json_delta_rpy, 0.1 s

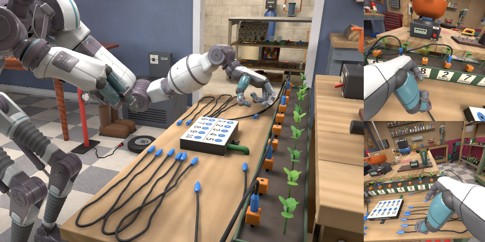R 704 -294 194, 17 62 -77, 97 -25 1, 50, tips 22 10 154, 21 106 154, 9 55 93. L 934 226 42, 21 -61 -77, -94 -33 0, 19, tips 24 -31 133, 25 -86 135, 9 -54 93. Base. Camera 1084 -857 409, -35 86 -37, 93 37 0

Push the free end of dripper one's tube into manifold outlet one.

{"left": {"position": {"x": -4.8, "y": 2.7, "z": 1.7}, "rotation": {"roll": -0.2, "pitch": 0.4, "yaw": -2.9}, "grip": 0.27, "thumb": {"thumb_x": -1.0, "thumb_y": 3.3, "thumb_z": 3.6}, "index": {"index_x": -0.8, "index_y": -3.4, "index_z": 4.0}}}
